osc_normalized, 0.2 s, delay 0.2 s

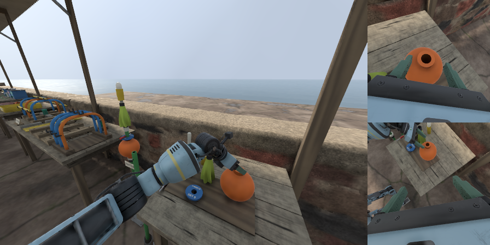R 523 -290 492, 36 46 -81, 86 -50 11, 110. L 718 7 215, 50 -56 -66, -74 -67 0, 76. Base. Head 24 20. Camera 209 38 584, 86 38 -34, 41 -91 0

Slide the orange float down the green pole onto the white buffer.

[0.000, 0.000, 0.000, 0.000, 0.000, 0.000, -1.00, 0.046, -0.039, -0.074, 0.000, 0.000, 0.000, -0.38, 0.000, 0.000, 0.000, 0.000, 0.000]
